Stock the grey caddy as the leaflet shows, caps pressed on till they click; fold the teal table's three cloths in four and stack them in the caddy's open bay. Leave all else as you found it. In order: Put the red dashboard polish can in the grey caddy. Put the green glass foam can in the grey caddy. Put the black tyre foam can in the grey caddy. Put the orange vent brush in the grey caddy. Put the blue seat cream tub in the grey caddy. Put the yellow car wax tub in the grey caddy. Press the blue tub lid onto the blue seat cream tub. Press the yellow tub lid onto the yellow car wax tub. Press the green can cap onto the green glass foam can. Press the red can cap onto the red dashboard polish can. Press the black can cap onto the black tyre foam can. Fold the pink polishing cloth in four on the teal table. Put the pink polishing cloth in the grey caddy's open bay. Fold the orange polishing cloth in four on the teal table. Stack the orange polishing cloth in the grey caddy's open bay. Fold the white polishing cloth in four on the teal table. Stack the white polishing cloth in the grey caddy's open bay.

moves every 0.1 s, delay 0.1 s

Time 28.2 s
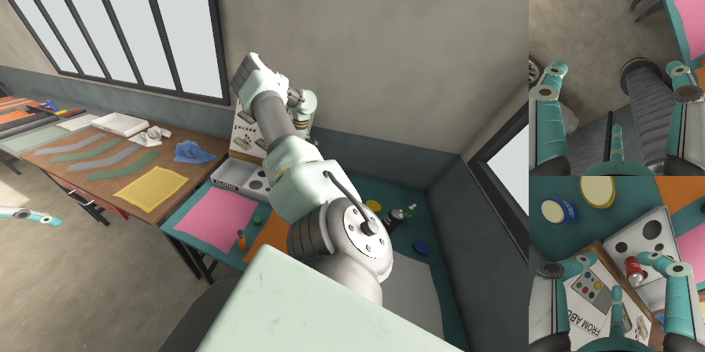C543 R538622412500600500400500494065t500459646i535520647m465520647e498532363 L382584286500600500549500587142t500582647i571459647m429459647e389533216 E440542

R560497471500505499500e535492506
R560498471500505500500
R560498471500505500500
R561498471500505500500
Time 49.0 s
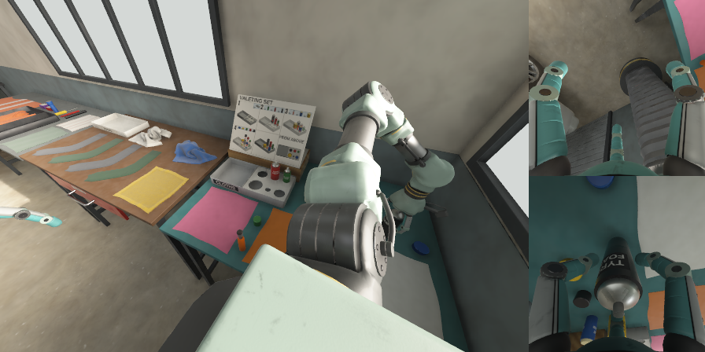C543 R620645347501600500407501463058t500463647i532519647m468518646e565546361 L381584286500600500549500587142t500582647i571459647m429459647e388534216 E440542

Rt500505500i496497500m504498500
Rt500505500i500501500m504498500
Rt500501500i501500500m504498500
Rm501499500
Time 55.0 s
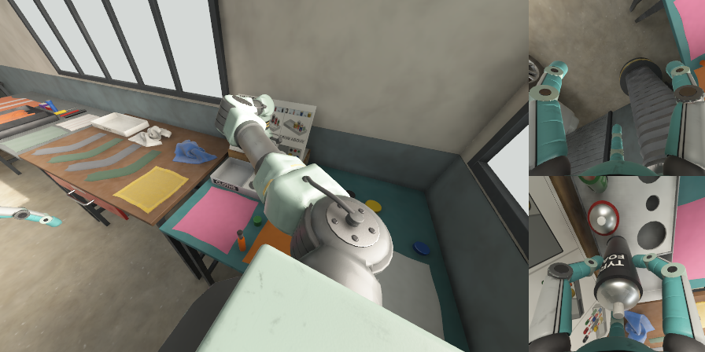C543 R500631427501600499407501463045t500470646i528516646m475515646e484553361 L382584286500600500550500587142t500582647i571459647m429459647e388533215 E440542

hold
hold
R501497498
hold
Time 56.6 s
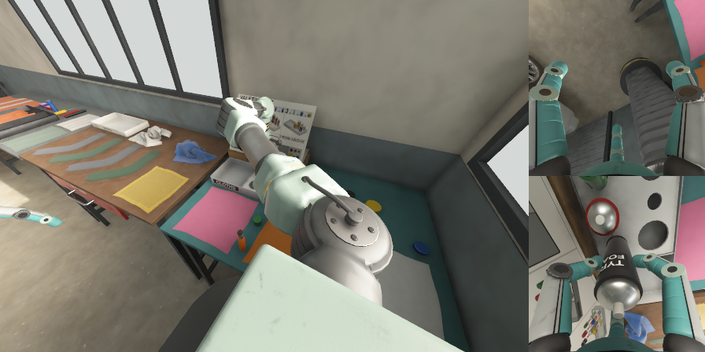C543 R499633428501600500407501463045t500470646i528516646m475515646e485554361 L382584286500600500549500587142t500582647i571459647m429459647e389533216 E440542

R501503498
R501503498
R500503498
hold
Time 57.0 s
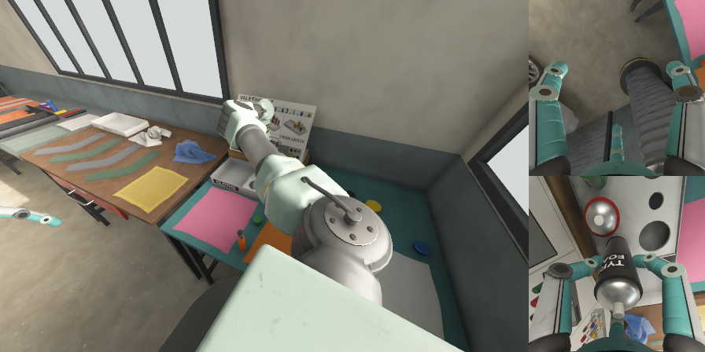C543 R500635428501600500407501463045t500470646i528516646m475515646e485556361 L382584286500600500549500587142t500582647i571459647m429459647e389533215 E440542

hold
hold
Ri471482485m526482486
hold
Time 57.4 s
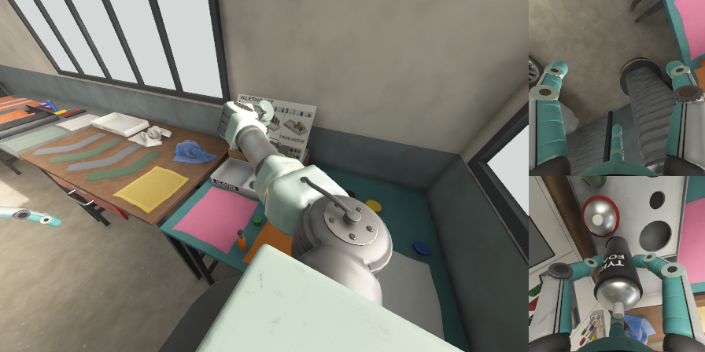C543 R499636428501600500407501463045t500470646i528516646m475515646e485557361 L382584286500600500549500587142t500582647i571459647m429459647e389533215 E440542

hold
R501500498
R501504498
R501510498
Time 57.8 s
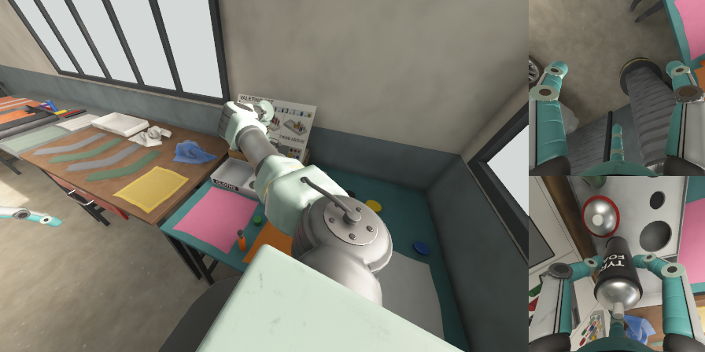C543 R499636428501600500407501463045t500470646i528517646m474515646e485557361 L382584286500600500549500587142t500582647i571459647m429459647e389533216 E440542

R501514498
R501515497
R501513497
R500509497
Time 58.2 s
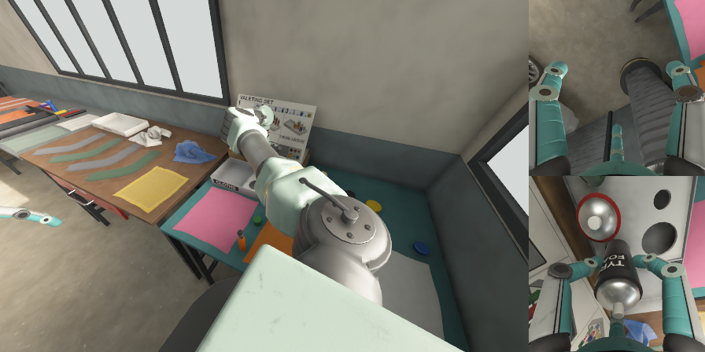C543 R500641428501600500407501463045t500470646i528517646m474515646e486560362 L382584286500600500549500587142t500582647i571459647m429459647e389533215 E440542

R500505498
R500502498
hold
hold
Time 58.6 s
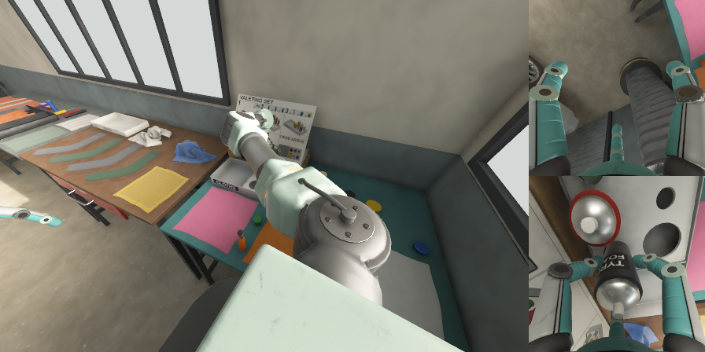C543 R499644428501600500407501463045t500470646i528517646m474515646e486563362 L382584286500600500549500587142t500582647i571459647m429459647e389533215 E440542

R501497498
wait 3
R500498497t500519492i478485490m521487490
Rt500506498i492495498m507495498
Rt500499500i501500500m499500500
Rt500498500i502501500m498501500
Rt500498500i503502500m498502500
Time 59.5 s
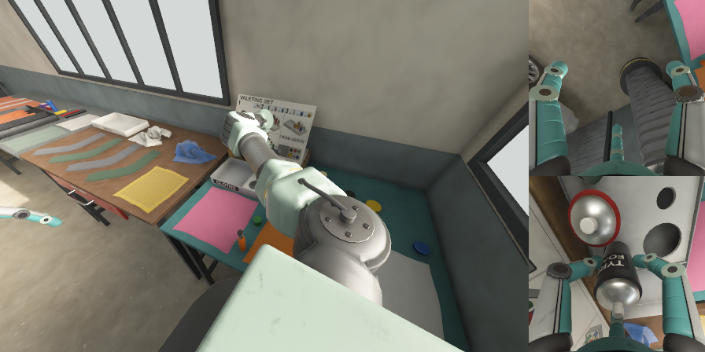C543 R499644428501600500407501463048t500469647i529517647m473515646e486563362 L382584286500600500549500587142t500582647i571459647m429459647e389533216 E440542

Rt500497500i503502500m497502500
Rt500490500i507504500m492505500
Rt500492500i505502500
hold
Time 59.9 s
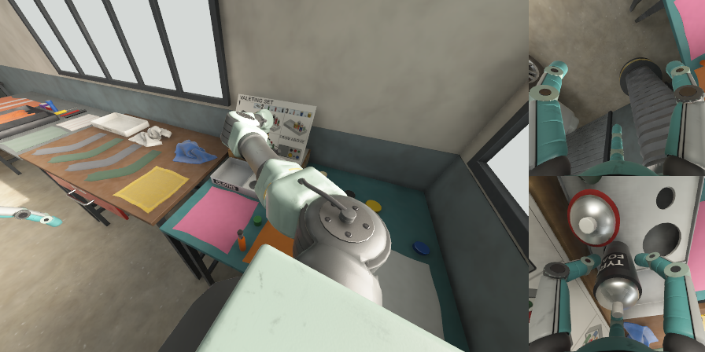C543 R499644428501600500407501463055t500465647i532519647m470517646e486563362 L382584286500600500549500587142t500582647i571459647m429459647e389533216 E440542

hold
hold
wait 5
R501487498
R501475498e500483501
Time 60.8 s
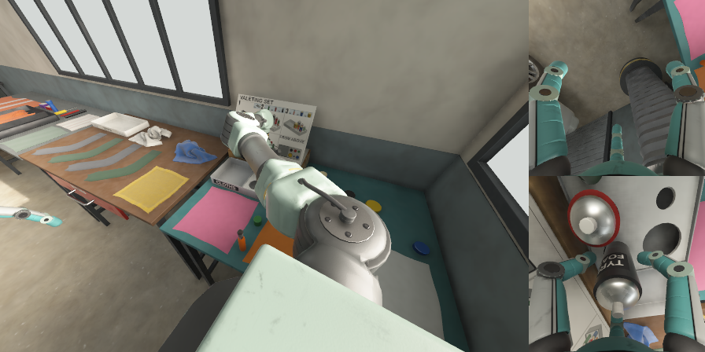C543 R499644428501600500407501463067t500458647i536521647m464521646e486563362 L382584286500600500549500587142t500582647i571459647m429459647e389533216 E440542

R500459498
R500449497
R500443492
R498445484
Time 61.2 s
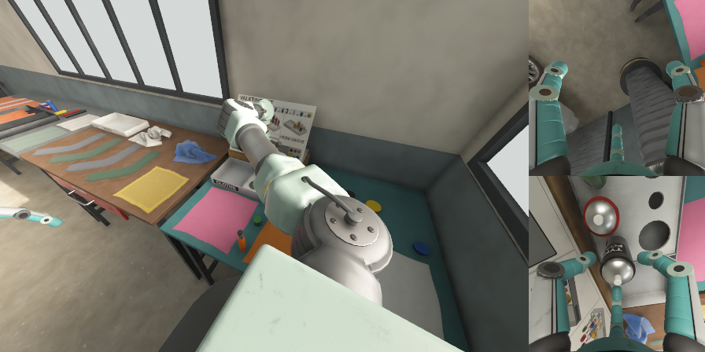C543 R499633428501600500407501463067t500458647i536521647m464521646e485555361 L382584286500600500549500587142t500582647i571459647m429459647e389534216 E440542

R495460469500502500500
R492477455500505500500
R490492444500506500500
R489499440500506500500
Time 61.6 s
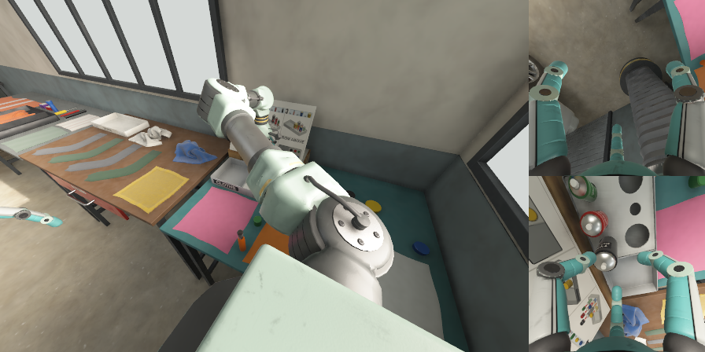C543 R498621418500600500406500465067t500458647i536521647m464521646e477542355 L382584286500600500549500587142t500582647i571459647m429459647e389534216 E440542

R489502438500505500500e462484464
R490503438499505500500
R490503439499505500500
R491503439499506500500
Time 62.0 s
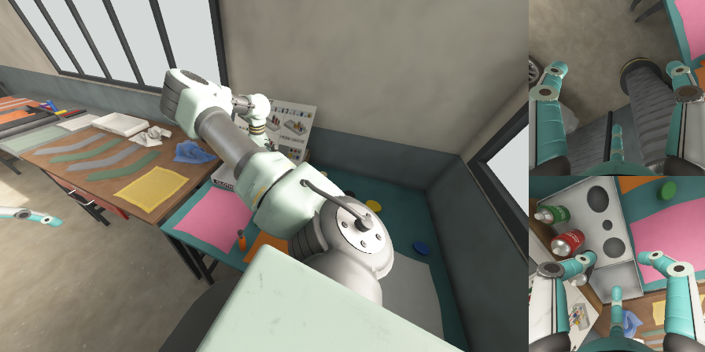C543 R494621399500600501404500471067t500458647i536521647m464521646e464535344 L382584286500600500549500587142t500582647i571459647m429459647e389534216 E440542

R490503439500506500500
R489503439500506500500e471494459
R489503439499505499500
R489503439499505499500
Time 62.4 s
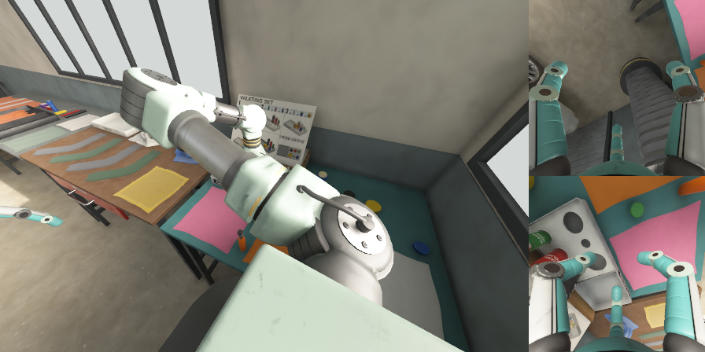C543 R491623380500600501403500477067t500458647i536521647m464521646e454533331 L382584286500600500549500587142t500582647i571459647m429459647e389533216 E440542

R490503439499505500500
R490503439500506500500
R490503439500506500500e479502453
R490504440500506500500e480504451
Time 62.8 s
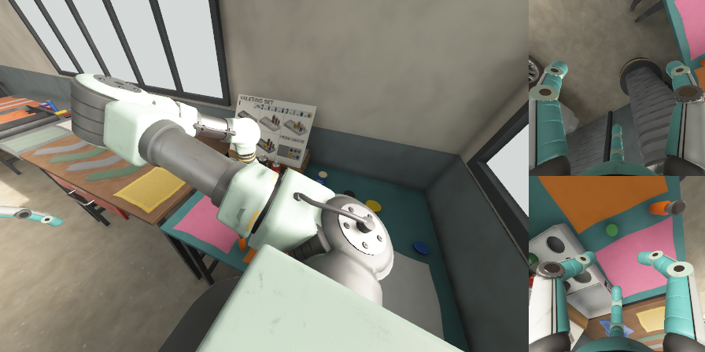C543 R487624361500600501401500483067t500458647i536521647m464521646e446532317 L382584286500600500549500587142t500582647i571459647m429459647e389533216 E440542

R489508441e482507451
R489512443e483512451
R490515448499501500500e488506459
R492515455e496494472
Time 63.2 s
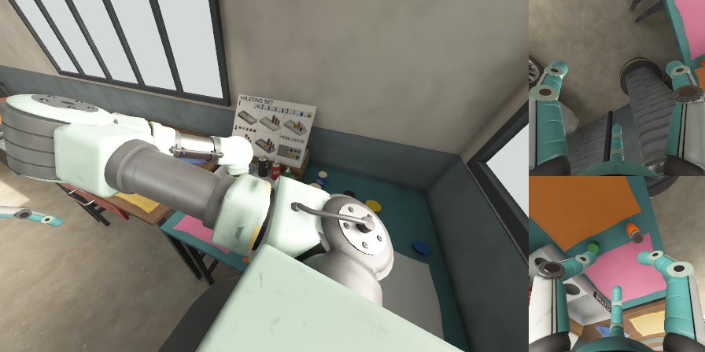C543 R483627342500600501401500488067t500458647i536521647m464521646e440533301 L382584286500600500549500587142t500582647i571459647m429459647e389534217 E440542

R495515468e500492486
R498514481e500497495
R500510491
hold
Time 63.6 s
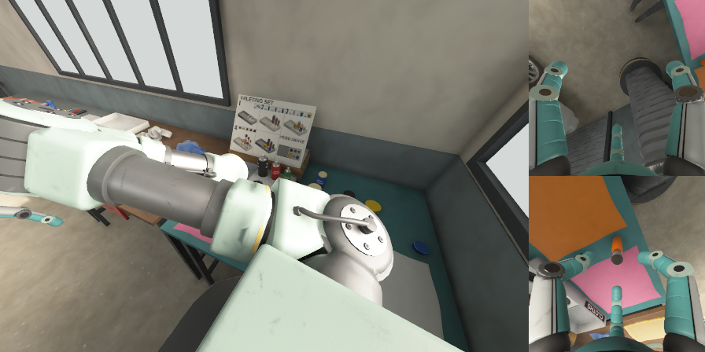C543 R481633332500600500401500488067t500458647i536521647m464521646e439532294 L382584287500600500550500587142t500582647i571459647m429459647e389534217 E440542

hold
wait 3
R501499500
R502500501
R502500502
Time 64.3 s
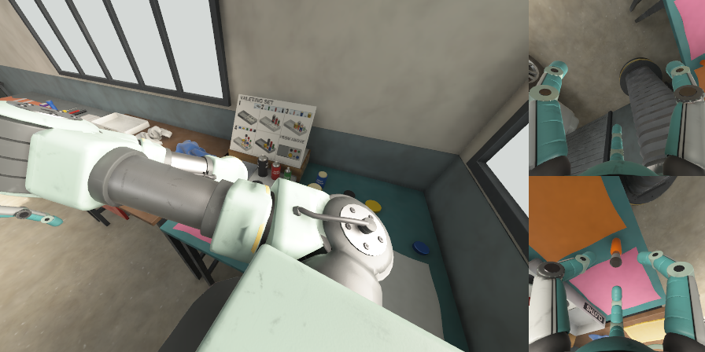C543 R481633332500600500401500488067t500458647i536521647m464521646e439533294 L382584287500600500549500587142t500582647i571459647m429459647e389533217 E440542

hold
hold
hold
R501506499t500502500i498499500m501499500
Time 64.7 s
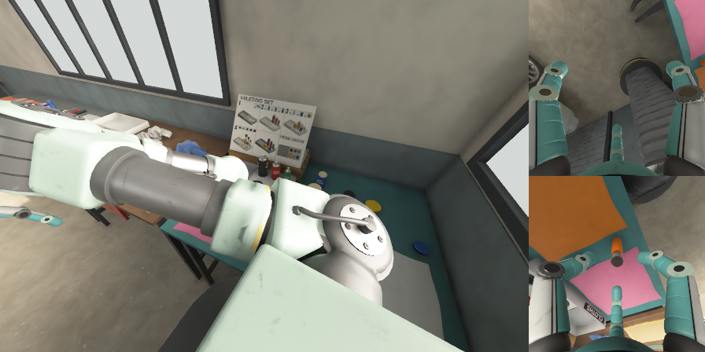C543 R481634332500600500401500488067t500458647i536521647m464521646e439533295 L382584286500600500549500587142t500582647i571459647m429459647e389533217 E440542

R501513499t500510500i491495500m508495500
R502523499t500512500i490494500m510494500
R502529500t500508500i491495500m510495500
R502534500t500507498i492496498m508496498e495534509
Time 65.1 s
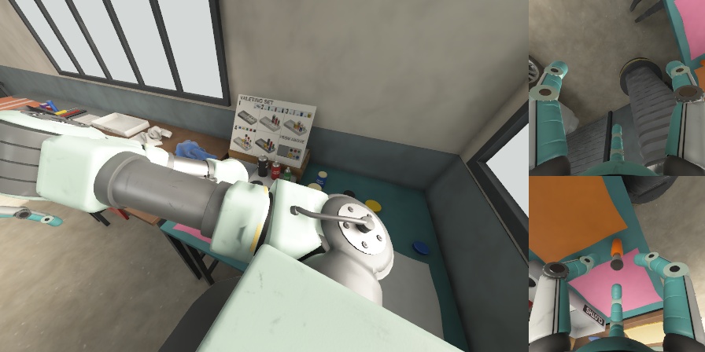C543 R481637332500600500401500488052t500467647i530517647m470517646e438537296 L382584287500600500549500587142t500582647i571459647m429459647e389533217 E440542

R501535500t500503500i498499500m502499500
R502532500t500506498i494497498m505497498
R502528500t500511496i487492495m513493495
R502521500t500501500i498499500m502499500
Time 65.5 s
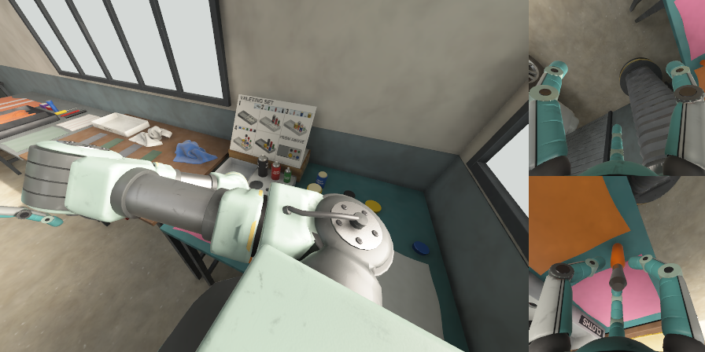C543 R482649332501600500401500488038t500473646i523513646m476514646e437548298 L382584286500600500549500587142t500582647i571459647m429459647e389534217 E440542

R501515500t500495502i505503502m496502502
R501508500i509505504m492504504
Ri505503502
Rm498501501
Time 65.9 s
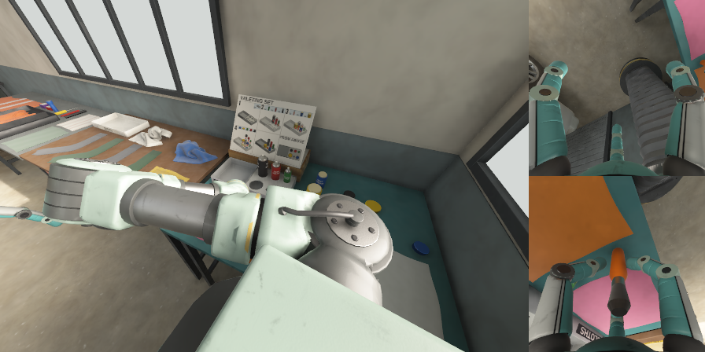C543 R482655333500600500401500488037t500473646i523513646m478513646e436555299 L382584286500600500549500587142t500582647i571459647m429459647e389534217 E440542

hold
hold
hold
Rt500502500i497498500m503498500
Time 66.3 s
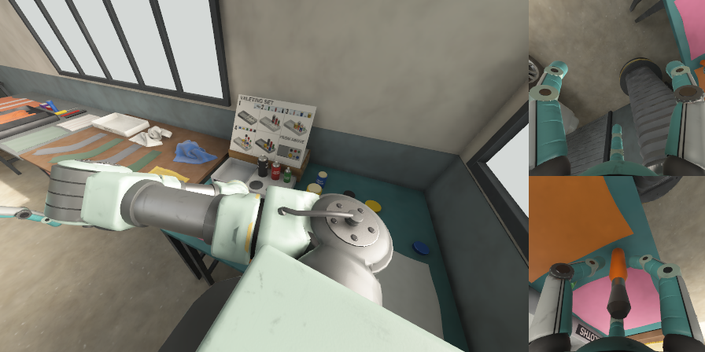C543 R482655333500600500401500488040t500472646i525514647m476514647e436555299 L382584286500600500549500587142t500582647i571459647m429459647e389534217 E440542

Rt500504500i495497500m505497500
R501499499t500504501i495497500
Rt500504501i495497500m505497500
Rt500505500i495497500m505497500
Rt500506500i495497500m505497500
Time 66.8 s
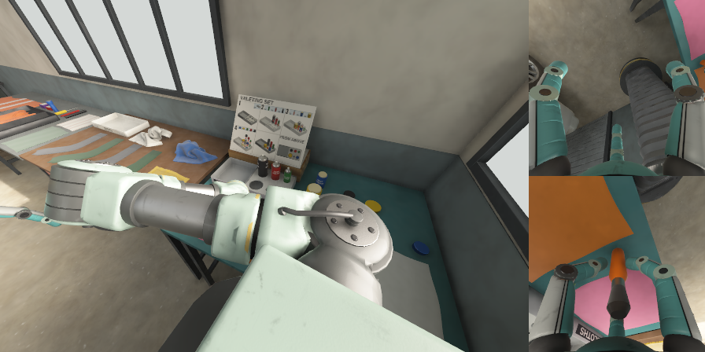C543 R482655333500600500401500488030t500476647i520511647m481511647e436555299 L382584286500600500549500587142t500582647i571459647m429459647e389534217 E440542

Rt500506500i495497500m505497500
Rt500501499i498499499m502499499
Rt500508496i489493494m511494494
Rt500517491i478487486m521488486
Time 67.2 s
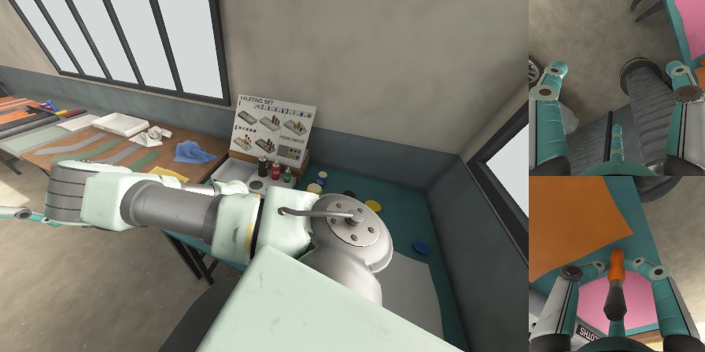C543 R482655333500600500401500488022t500481648i517510648m484509648e436555299 L382584287500600500549500587142t500582647i571459647m429459647e389534217 E440542

Rt500524486i470483478m529484479
Rt500523487m528484480
hold
Ri472483479
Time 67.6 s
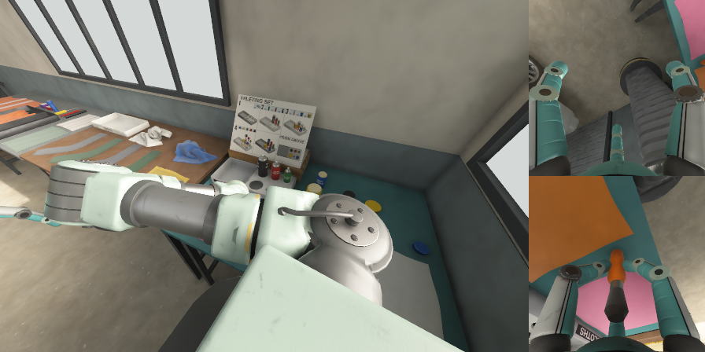C543 R482655333500600500401500488018t500483646i515509646m486508646e436555299 L382584286500600500549500587142t500582647i571459647m429459647e389534217 E440542

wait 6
R501489499
R501478499
R501464500e503462498
R503455503
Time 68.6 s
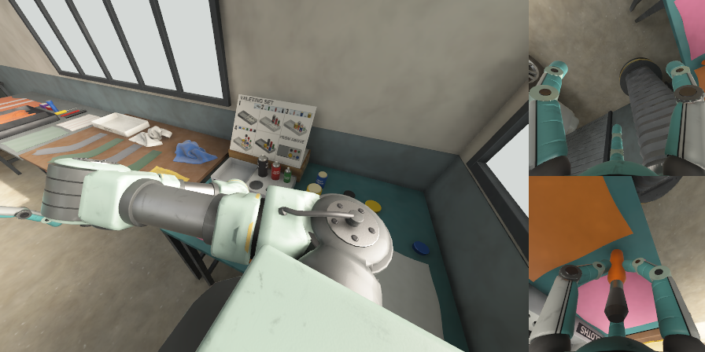C543 R482653333500600500401500488018t500482646i515509646m486508646e436553298 L382584286500600500549500587142t500582647i571459647m429459647e389534217 E440542

R506455513
R511460525
R515471537
R519480545e519480543
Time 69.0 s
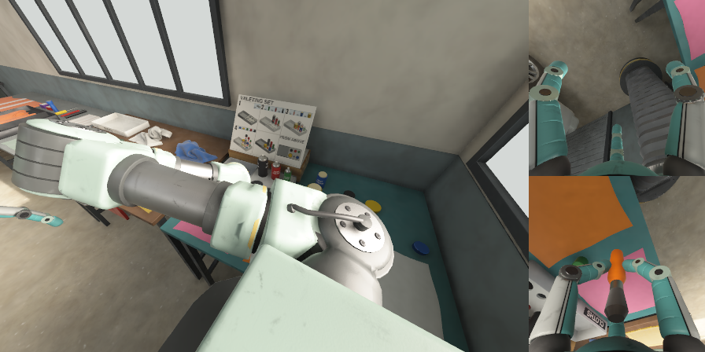C543 R483639336500600500401500488018t500482646i515509646m486508646e439539301 L382584287500600500549500587142t500582647i571459647m429459647e389534217 E440542

R520487549e521487547
R521490550e522491546
R521491550e522496543
R521493550e522500541
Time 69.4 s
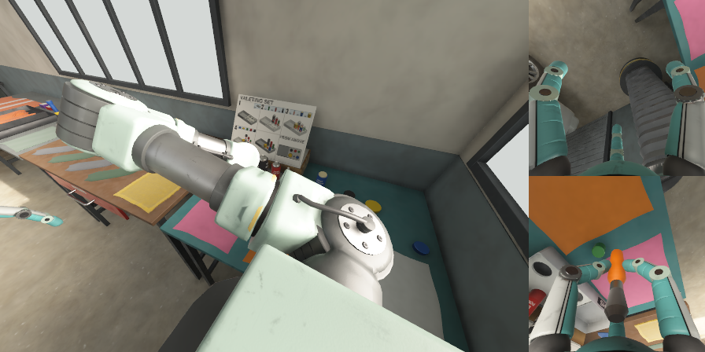C543 R488634351500600500401500488018t500482646i515509646m486508646e446533316 L382584286500600500549500587142t500582647i571459647m429459647e389534216 E440542

R520496550e522505540
R520498550e523507539
R520500550e523510537
R520501550e524512536
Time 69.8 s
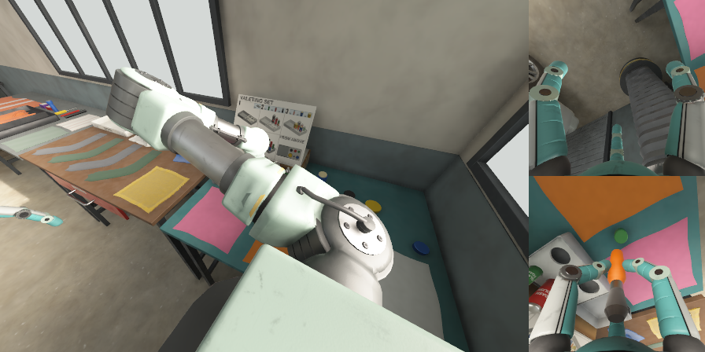C543 R495633368500600499401500488018t500482646i515509646m486508646e453533329 L382584286500600500549500587142t500582647i571459647m429459647e389534216 E440542

R521501550
R520501550
R521500549
R519502547
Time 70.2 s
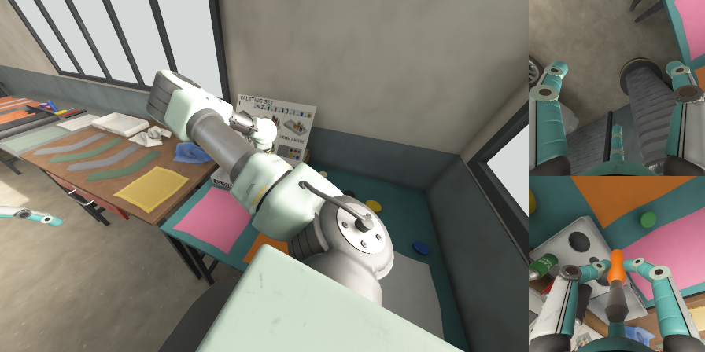C543 R501634384500600499401500488018t500482646i515509646m486508646e462536341 L382584286500600500549500587142t500582647i571459647m429459647e389534216 E440542

R516509538i471483479m527485481
R511517527
R507520514
R503518505
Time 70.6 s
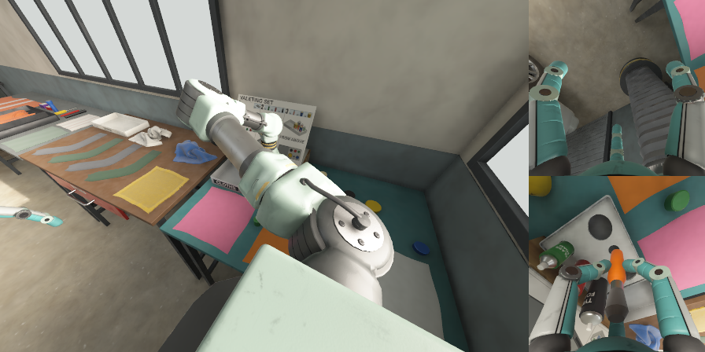C543 R506636398501600499401500488018t500482646i515509646m486508646e469542350 L382584286500600500549500587142t500582647i571459647m429459647e389534216 E440542

R501511500e502509503
Re501503501
hold
hold
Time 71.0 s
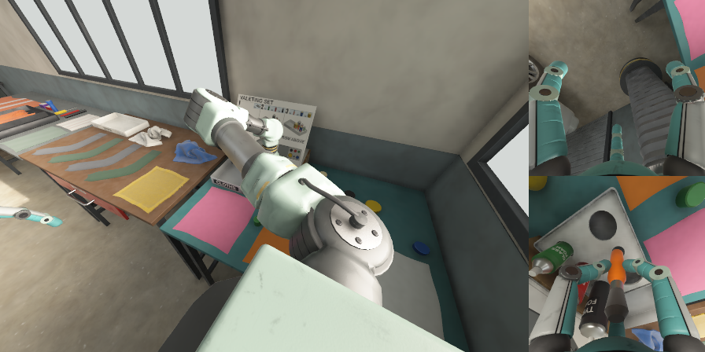C543 R507641400500600500401500488018t500482646i515509646m486508646e471546352 L382584286500600500549500587142t500582647i571459647m429459647e389534216 E440542

hold
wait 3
R500497498
hold
hold
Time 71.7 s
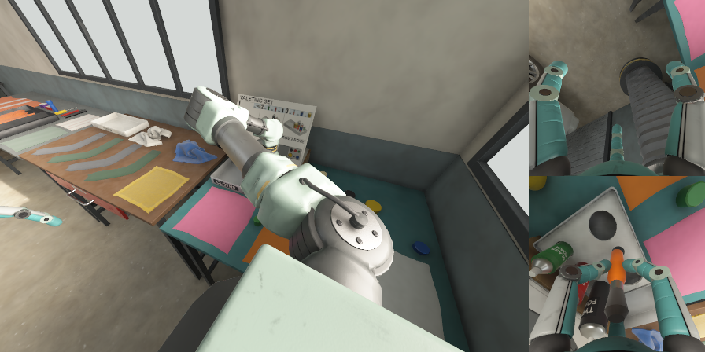C543 R507641400500600500401500488018t500482646i515509646m486508646e471546352 L382584286500600500549500587142t500582647i571459647m429459647e389533216 E440542

R499499497
R499501497
R499503497
R499504497
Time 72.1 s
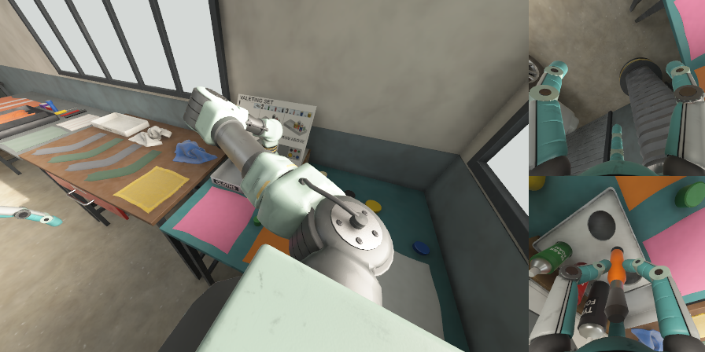C543 R506642399500600500401500488018t500482646i515509646m486508646e470546351 L382584286500600500549500587142t500582647i571459647m429459647e389533216 E440542

R500505498
R500505498
R501505499
R500504499
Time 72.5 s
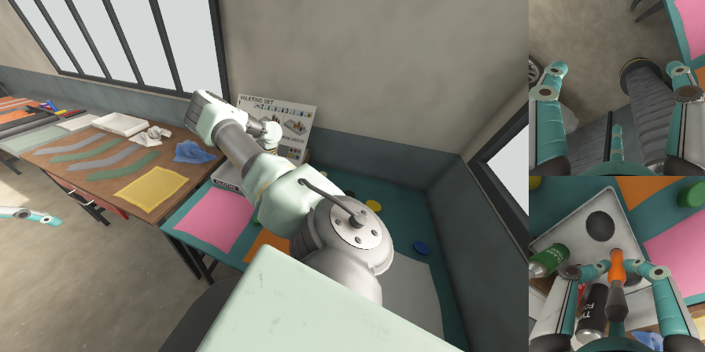C543 R506644399500600500401500488018t500482646i515509646m486508646e470547352 L382584286500600500549500587142t500582647i571459647m429459647e389533216 E440542

R501503499
hold
R501499498
hold
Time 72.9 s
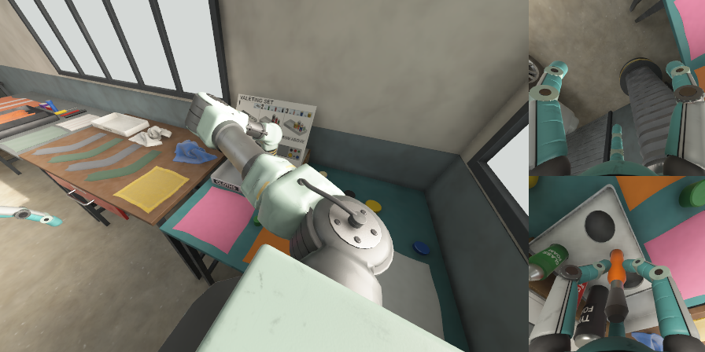C543 R506645399500600500401500488018t500482646i515509646m486508646e470549352 L382584286500600500549500587142t500582647i571459647m429459647e389533216 E440542

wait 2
R500502498
R500506498
R500512498
R501515499
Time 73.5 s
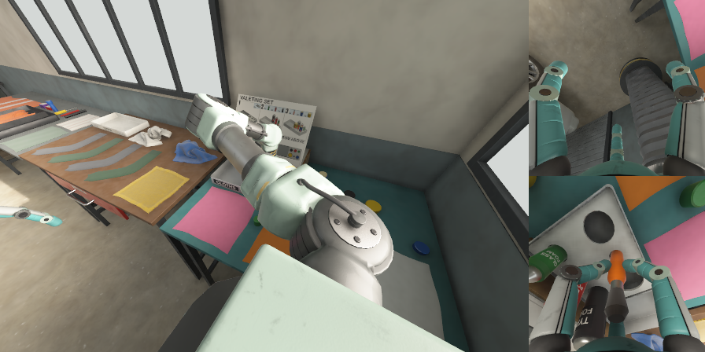C543 R506647399500600500401500488018t500482646i515509646m486508646e470549352 L382584286500600500549500587142t500582647i571459647m429459647e389533216 E440542

R501515499
R501514499
R501511499t500521489i471482478m527486482
R501507498
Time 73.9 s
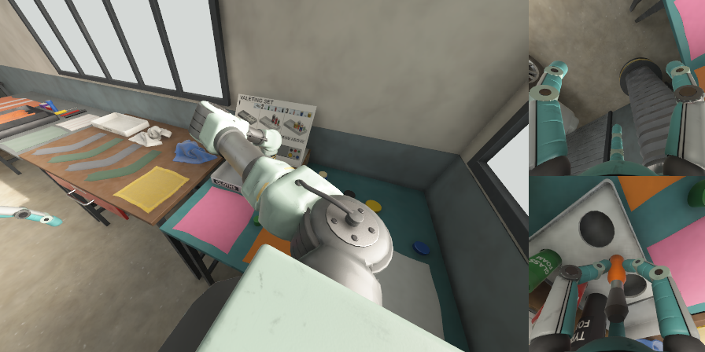C543 R506652399500600500401500488018t500482646i515509646m486508646e471554353 L382584286500600500549500587142t500582647i571459647m429459647e389533216 E440542

R501503498
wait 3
Rt500511495i484490491m515492492
Rt500501500i499500500m501500500
Rt500499500i501501500m499501500
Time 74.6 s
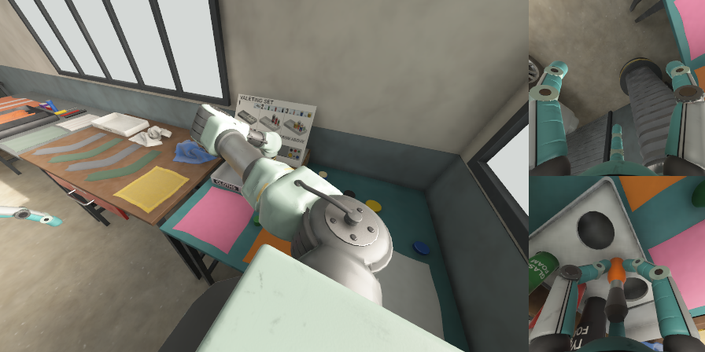C543 R506654399500600500401500488019t500482646i515509646m486508646e471556353 L382584286500600500549500587142t500582647i571459647m429459647e389533216 E440542

Rt500498500i502501500m498501500
Rt500497499i502501499m497501499
Rt500492499i507504499m492504499
Rt500490500i509505500m490506500
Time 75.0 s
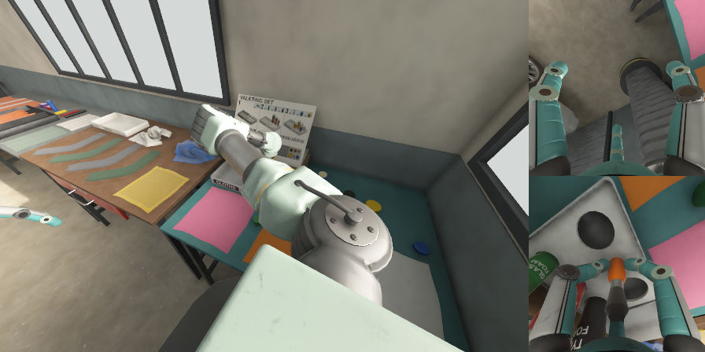C543 R506654399500600500401500488025t500479646i518510647m483510646e471556353 L382584286500600500549500587142t500582647i571459647m429459647e389533216 E440542

hold
hold
hold
hold
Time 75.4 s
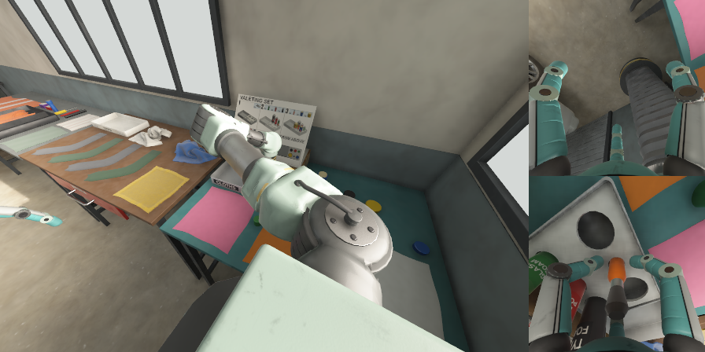C543 R506654399500600500401500488045t500469646i526515647m474515646e471555353 L382584286500600500549500587142t500582647i571459647m429459647e389533216 E440542

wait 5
R500488498t500491500i508505500m492504500
R500476498t500490500i509505500m491505500
R500459499
R501447498
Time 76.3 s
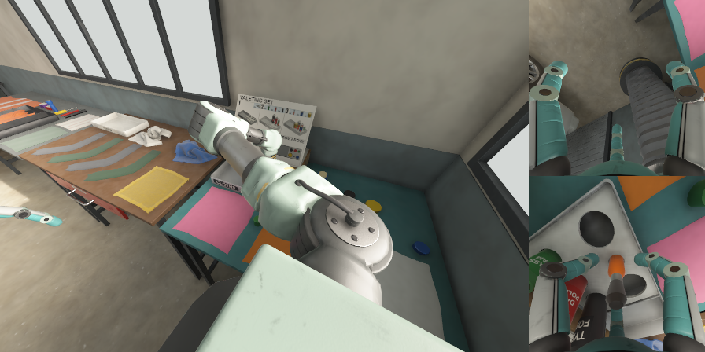C543 R506650399500600500401500488061t500461646i533519647m467519646e470554352 L382584286500600500549500587142t500582647i571459647m429459647e389533216 E440542

R506441498e501457493
R513442497500501500500
R529457495500506500500
R543473494500511500500
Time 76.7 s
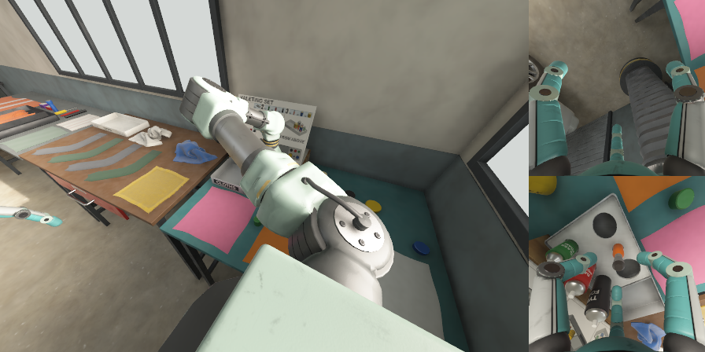C543 R508634399500600500401500488066t500459646i535520647m464521646e471540350 L382584286500600500549500587142t500582647i571459647m429459647e389533216 E440542

R555488492500515500500
R560495493500516500500
R562498492500515500500
R562498492500515500500e538501521
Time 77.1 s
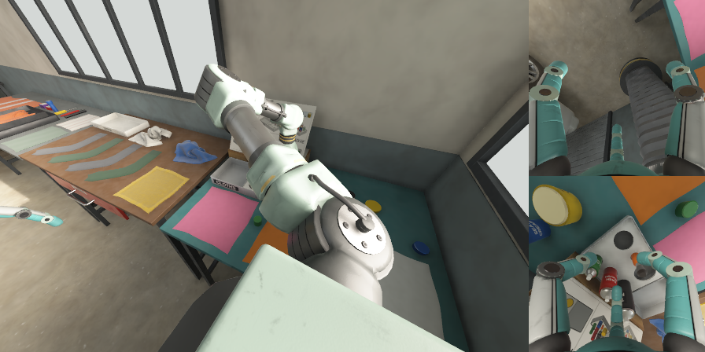C543 R525628397500600500400500504066t500459646i535520647m464521646e478536355 L382584286500600500549500587142t500582647i571459647m429459647e389534216 E440542

R562499495500516500500e541503521
R561500501500517500500
R558504512500517500500
R555508523500517500500
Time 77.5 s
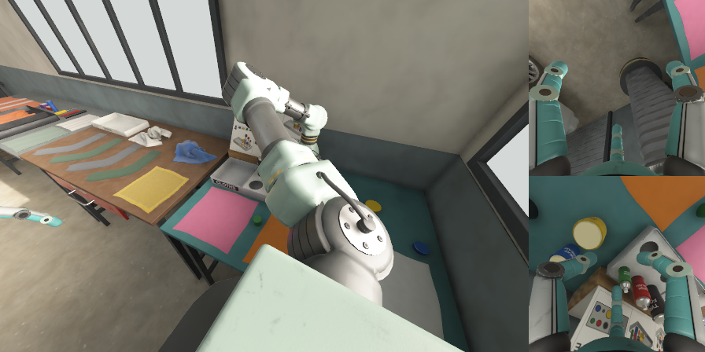C543 R545628397500600500403500522066t500459646i535520647m464521646e492536362 L382584286500600500549500587142t500582647i571459647m429459647e389534216 E440542

R551510531500517499500
R549511535501517499500
R548511536501517500500
R546511535501517500500
